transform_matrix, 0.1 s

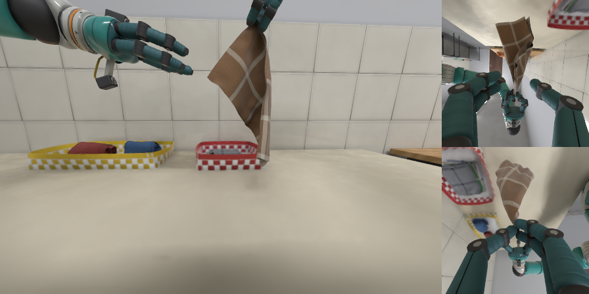R 480 -84 1095, 0 47 -88, -100 1 1, 0, tips 0 -6 144, 12 7 146, -12 7 146. L 477 52 1025, -2 -96 -29, 100 -2 0, 47, tips 0 33 145, 12 -31 147, -12 -31 147. Base. Head -3 12. Camera 185 -5 935, 98 -5 -21, -5 -100 0
right matrix: -0.015 -1.000 0.000 0.480 -0.885 0.013 0.466 -0.084 -0.466 0.007 -0.885 1.095; gripper: 0.000; thumb: 0.000 -0.006 0.144; index: 0.012 0.007 0.146; middle: -0.012 0.007 0.146
left matrix: 0.001 1.000 -0.021 0.477 0.293 -0.020 -0.956 0.052 -0.956 -0.005 -0.293 1.025; gripper: 0.047; thumb: 0.000 0.033 0.145; index: 0.012 -0.031 0.147; middle: -0.012 -0.031 0.147
base: 0.000 0.000 0.000
head: -0.051 0.210

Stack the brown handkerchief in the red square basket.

right matrix: -0.015 -1.000 0.001 0.480 -0.885 0.014 0.466 -0.084 -0.466 0.007 -0.885 1.096; thumb: 0.000 -0.005 0.144; index: 0.012 0.006 0.145; middle: -0.012 0.006 0.145
left matrix: 0.002 1.000 -0.020 0.477 0.294 -0.020 -0.956 0.039 -0.956 -0.004 -0.294 1.024; gripper: 0.046
